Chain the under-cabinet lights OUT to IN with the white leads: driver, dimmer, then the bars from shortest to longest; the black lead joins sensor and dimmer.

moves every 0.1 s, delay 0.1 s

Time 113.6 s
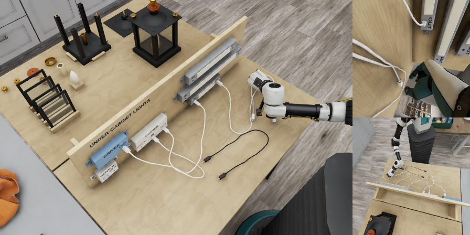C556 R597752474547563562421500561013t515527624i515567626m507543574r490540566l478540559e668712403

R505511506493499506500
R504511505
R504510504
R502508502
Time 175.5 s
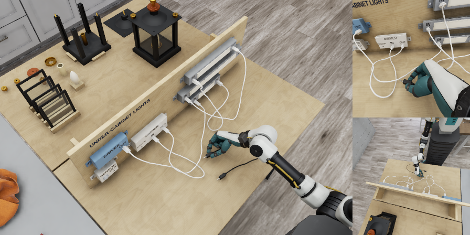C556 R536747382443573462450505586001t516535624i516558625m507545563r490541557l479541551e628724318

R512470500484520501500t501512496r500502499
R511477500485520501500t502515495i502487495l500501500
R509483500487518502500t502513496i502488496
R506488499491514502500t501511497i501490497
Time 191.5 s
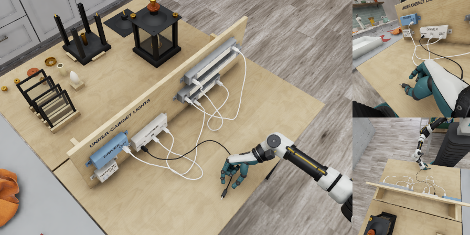C556 R549750350468567433410500543013t515528624i515567626m506544574r490540566l479539560e631697310

R496508493505504497500
R495511492507505496500
R496511492508505496500
R496511493
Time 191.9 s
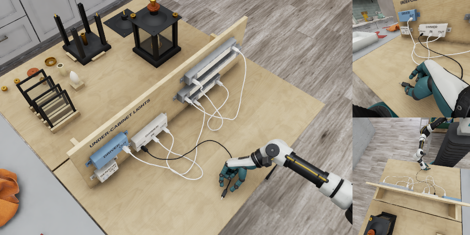C556 R548755348468574441413500549013t515528624i515567626m506544574r490540566l479539560e635698306

R496510494502501499500
R497507496
R498504497
R499502499
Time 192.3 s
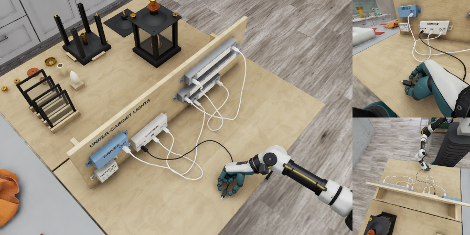C556 R547758346468575443413500549013t515528624i515567626m506544574r490540566l479539560e634701304

hold
hold
Rt500504500i500494500
hold
Rt499504500i500493499
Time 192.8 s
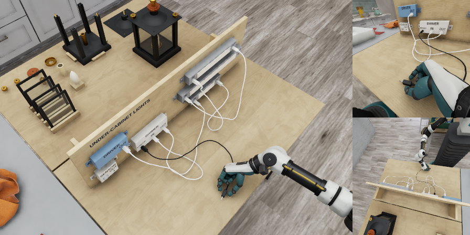C556 R547758346468575443413500549009t516530624i516563626m506544574r490540566l479539560e633701304

Rt499504500i500493499
Ri500494500
Rt499504500
Rt499504499i500497499
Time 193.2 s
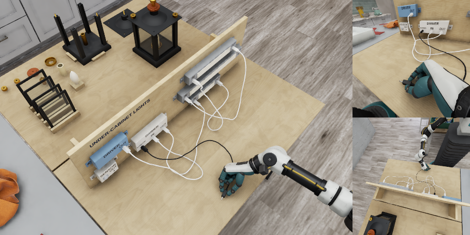C556 R547758346468575443413500549004t516532625i516557626m506544574r490540566l479539560e633701304

Rt500512496i502489495m500499497r500500498l500501498
Rt501520492i504481491m500500497r500500497l501500497
Rt501522491i504480490m500500497l501501497
Rt501519494i502483493m500500497r500500497l501501497
Rt500511497i499489496m500500497r500500497
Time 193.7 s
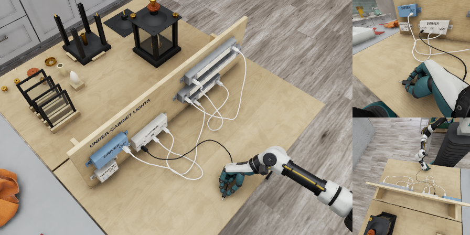C556 R547759346468575443413500549001t516534624i517556625m506544571r490540563l479539557e633701304

Rt500510497i501490497m500500497l500500498
R499499499t500512496i502487495m500500497r500500497l500500498
Rt501515495i503485494m500500497l500500498
R499497499t500512496i502488495m500500497r500501497l500501498
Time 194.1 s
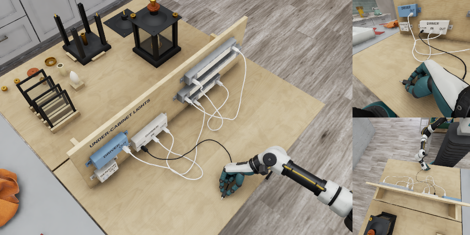C556 R547759346468575443413500549001t516534624i516557625m506544567r490540560l479540554e633701304

R499489500t500509498i501490497m500500497r500501497l500501498
R499478501498502498500m500500497l500501498
R498473501493506493500r500501498
R497472500487510488500
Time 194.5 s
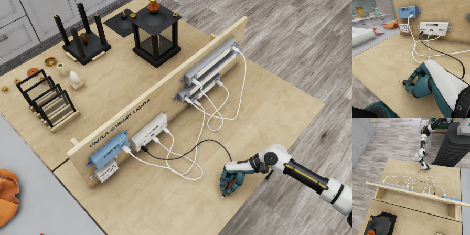C556 R547752347469574441415506552002t515533624i516556626m506544564r490541556l478541551e636697306

R495476497483515484500t502511496i502490496m500501499r499502499
R493481496482519481500
R493485494484524481500t502513496i502487495
R493487494486527483500t501515495i502485494
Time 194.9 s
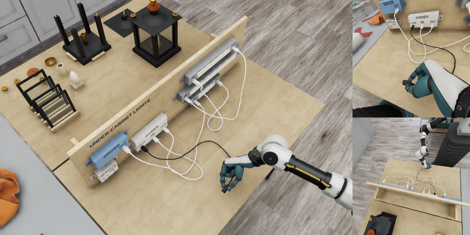C556 R545744346470567432433536565002t516534624i516557625m506545563r490543556l478541551e636696308

R494490492489530485500t502517494i503483493
R495491492491532488500t502520493i503481492
R496492491493534491500t503522492i504479491
R495492491494535494500t502518494i503482493
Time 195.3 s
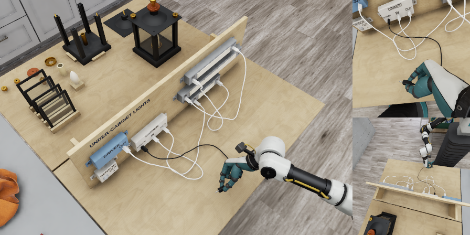C556 R543740343454565439474556579002t516534624i516556625m506545563r490543556l478541551e638697304

R495493491496536497500t501511497i502488496l500501500
R496494492497535498500t501508498i501491497
R496495492498532501500t501511496i502488495
R496496493499528502500t502514495i503486494
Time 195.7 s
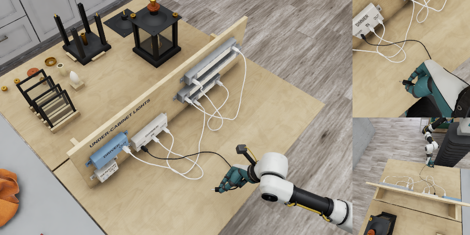C556 R540737341432564465518561577002t516533624i516557625m506545563r490543556l478542551e635708291

R497497495499521502500t502517494i503484493
R497498497500514502500t502519494i503482493
R497499498500507501500t502516495i502484494
Rt501509498i501491497
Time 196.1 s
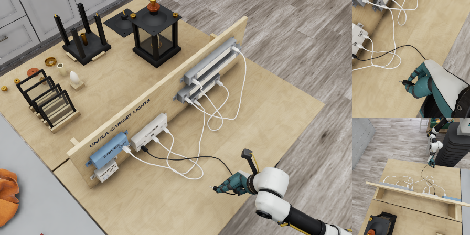C556 R539737339423561485536563569002t516534624i516557625m506545563r490543556l478542551e628716281

R499499500500500500500
Rt502509497
hold
hold
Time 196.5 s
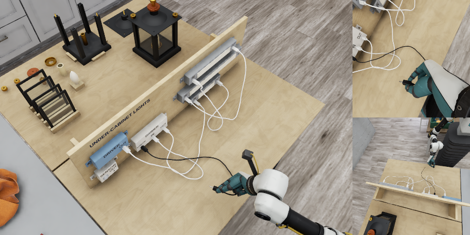C556 R539737340422561485537563569002t516534624i516557625m506545563r490543556l478542551e628716281

hold
R497499499
hold
hold
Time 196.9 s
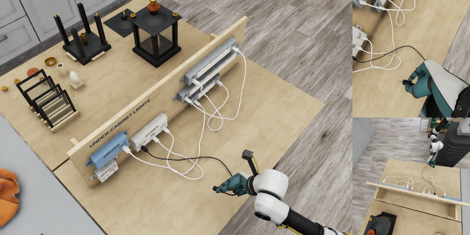C556 R539737339422561485536563569002t516534624i516557625m506545563r490543556l478542551e627716280

hold
B500504505
B501514518
B502527536
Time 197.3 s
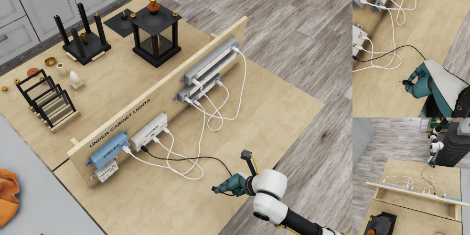C556 R536737338423561483535563569002t516534624i516557625m506545563r490543556l478542551e624717280

B503539551
B503546560
B503546560
B503540553
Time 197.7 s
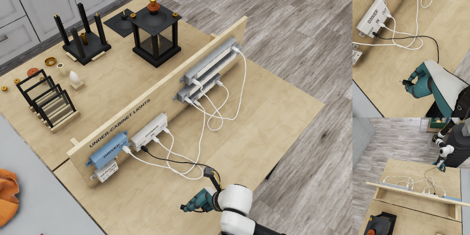C556 R502736317427562471523563575002t516534624i516557625m506545563r490543556l478542551e600717275

B502530539
B501516522
hold
hold
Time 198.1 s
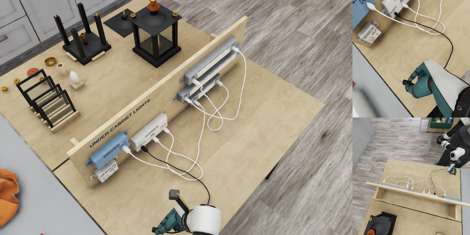C556 R489737306429562465517562576002t516534624i516557625m506545563r490543556l478542551e592716274

hold
hold
hold
R496498496
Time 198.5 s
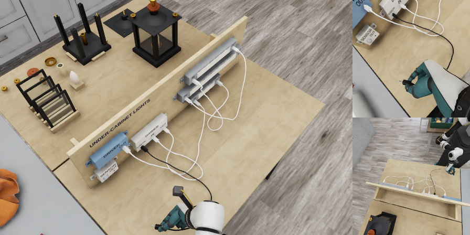C556 R491737308429561465517563576002t517534624i516557625m506545563r490543556l478542551e591717274

hold
hold
hold
hold
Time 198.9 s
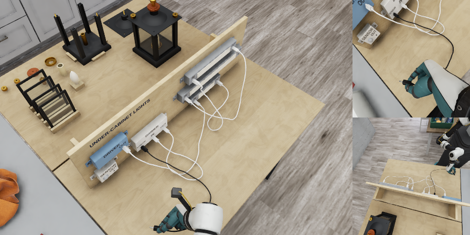C556 R490737307429561465517563576002t517534624i516557625m506545563r490543556l478542551e591716274

hold
R493497505500504500500
R488497512501508501500
R482497520501512502500
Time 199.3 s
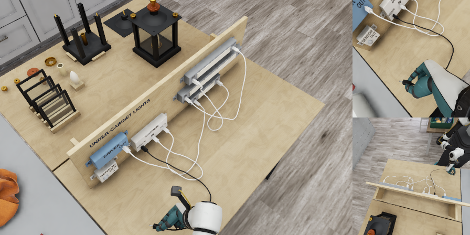C556 R488736310427561470521563575002t517534624i516557625m506545563r490543556l478542551e587718273

R478498526500516502500
R473500532500518502500
R471503535499519502500t500510497i502489496
R469505536498518502500t500512497i502486495
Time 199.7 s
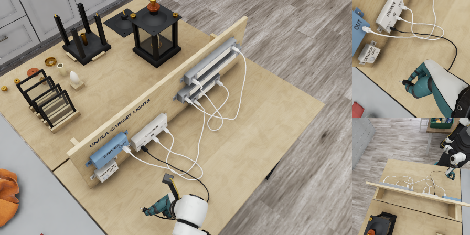C556 R478737324420558488536564568002t516534624i516557625m506545563r490543556l478542551e570723271

R468508537498517501500t501515495i503484493
R468512537498514501500t502517494i503482492
R468514537498512501500t502520493i503481491
R470514535498510500500t503522492i504479491
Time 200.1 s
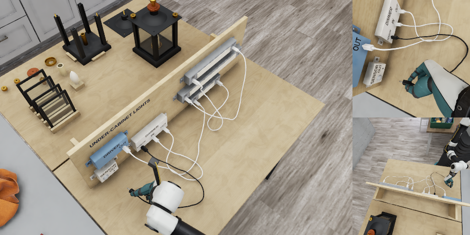C556 R464742341418557503548567556002t516534624i516556625m506545563r490543556l478542551e550721274

R473512530499507500500
R479509523499504500500
R485506516500502500500i504479490
R490503510
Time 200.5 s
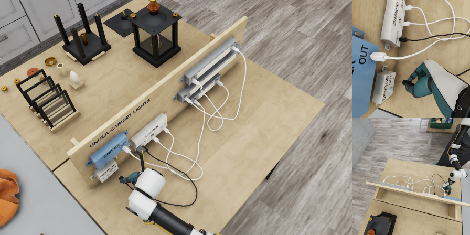C556 R454747352418557507552568551002t516534624i516556625m506545562r490543556l478542551e538715279

R494500504
R498499501t501515495i502486494
R500498500t501509498i501491497
hold
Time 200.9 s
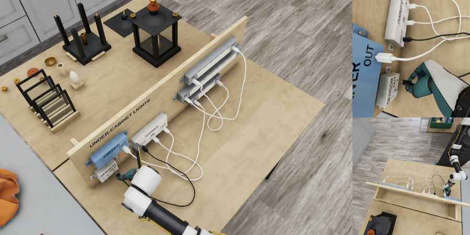C556 R452747353418557508552568551002t516534624i516556625m506545563r490543556l478542551e536714280

R500498499t501509497
hold
hold
hold
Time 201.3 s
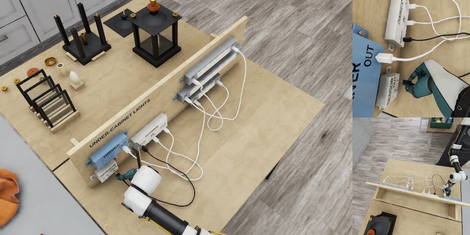C556 R452747353418557508552568551003t516533624i516557625m506545563r490543556l478542551e535714280

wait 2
R502498499
hold
R502497499
hold
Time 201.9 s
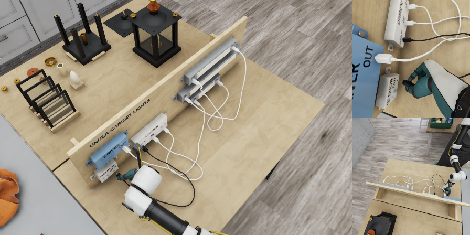C556 R453747354418557508552568551003t516533624i516556625m506545563r490543556l478542551e536714280

hold
hold
R499498500500501500500
R497498501
R496498502
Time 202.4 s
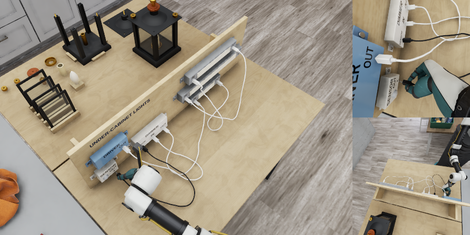C556 R452747354418557508553568551003t516533624i516556625m506545563r490543556l478542551e535714280

R496499503
R495498503
R494497502
R496496501500500500500
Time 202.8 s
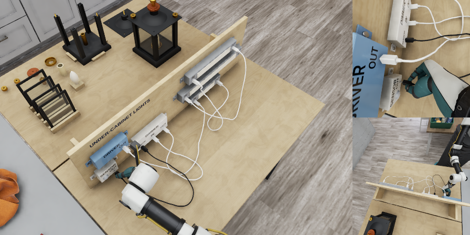C556 R450747356418557508553568551002t515533624i516557625m506545563r490543556l478542551e533712281

Rt503512497i502488496
R498497500t503514496i502486494
Rt503516495i503483493
Rt504518494i504481492
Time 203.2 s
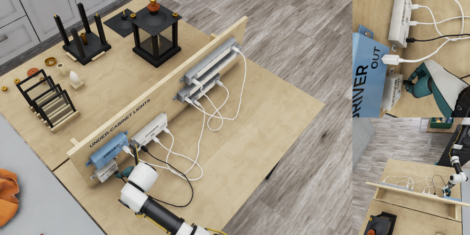C556 R450747356419557508553568551002t516534624i516556625m506545563r490543556l478542551e532712281

Rt504520493i504480491
Rt503521492i502478490
Ri499477489
Rt504518494i503482492
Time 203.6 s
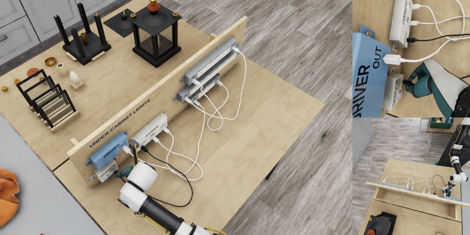C556 R450747356418557508553568551001t516534624i516556625m506545562r490543556l478542551e532712281

Rt504514495i503485494
Rt503513496i502486495
R499499500i502486494
R497499501t503518494i502481492
R495498502t504522491i504477489
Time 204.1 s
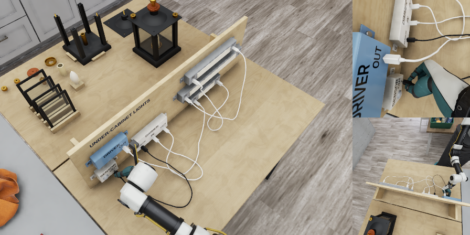C556 R450747356418557508553568551002t516534624i516556625m506545562r490543556l478542551e531712281

R494498503t505526489i505475487
R492497503t506529487i506472485
R491497503t507531485i507469482
R490496503t507532484i507467481
